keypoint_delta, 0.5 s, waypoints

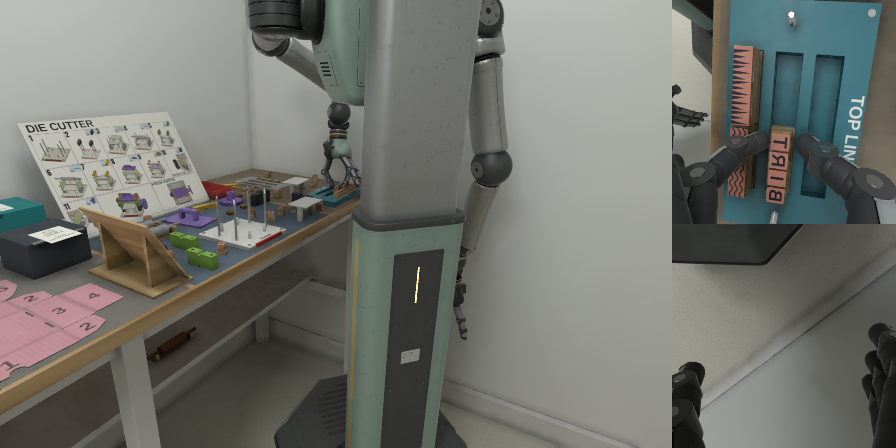R 390 774 1201, 5 100 2, -42 0 91, 126, tips 0 -75 145, 23 74 147, 0 74 147, -23 74 147. L 9 345 1352, -1 96 -27, -87 12 47, 20, tips 0 18 145, 23 -88 140, 0 -19 147, -23 -89 140. Base. Camera 1207, 1 34 94, 100 -2 0

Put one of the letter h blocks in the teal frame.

Rt500500500i500500500m500500500r500500500 L499490500496500502504499498t500503500i500485489m500500500r500489490 B500500500
